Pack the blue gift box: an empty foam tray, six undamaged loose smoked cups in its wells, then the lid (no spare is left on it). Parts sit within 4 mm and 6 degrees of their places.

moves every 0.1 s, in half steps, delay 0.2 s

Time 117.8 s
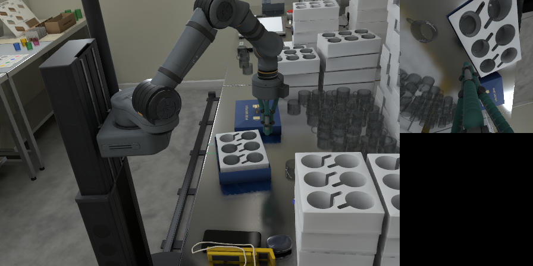C530 R543671539499600500404499472002e504561513

R601494511500508497500
R601494511500508497500
R598496511500508497500
R591496510500506497500
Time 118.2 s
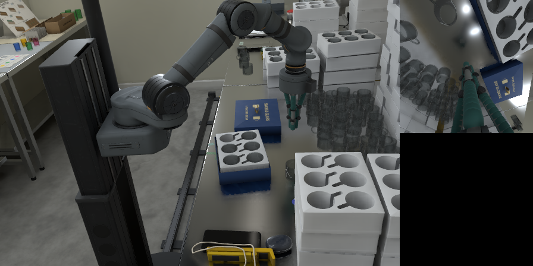C530 R565669541499600500402499479002e519568517

R580496508500506497500
R557496506
R534498504
R517498502
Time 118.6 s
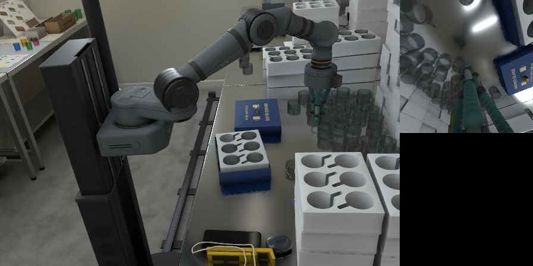C530 R585668543499600500401499485002e533578523

R506500500
hold
hold
hold
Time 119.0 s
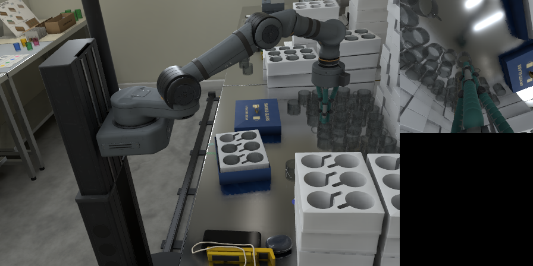C530 R589668543500600500401500485002e535580524

R504514504
R512534511
R518562516
R516582518
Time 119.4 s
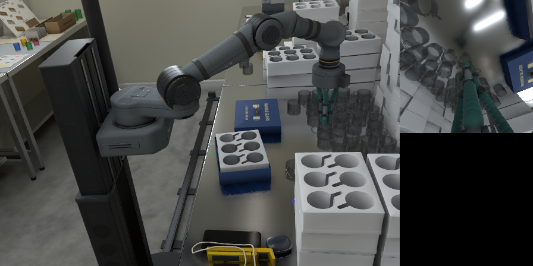C530 R590670544500600500401500485002e536581525

R512582511
R506572503
R501550501
R500530500501500499524
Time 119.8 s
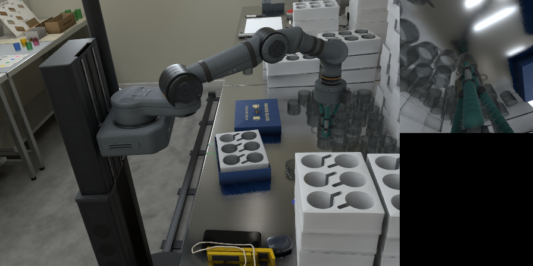C530 R593687547499600500401499485002e540593529

R500514500
R500506500
hold
hold
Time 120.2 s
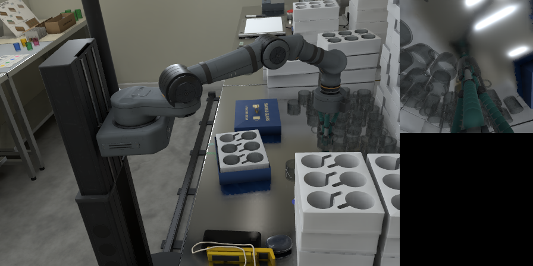C530 R593693547500600500401500485002e541598529

hold
hold
hold
hold
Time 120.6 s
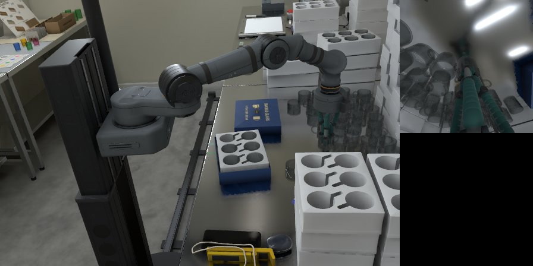C530 R593693547500600500401500485013e541598529

hold
hold
hold
R500484500e499496499
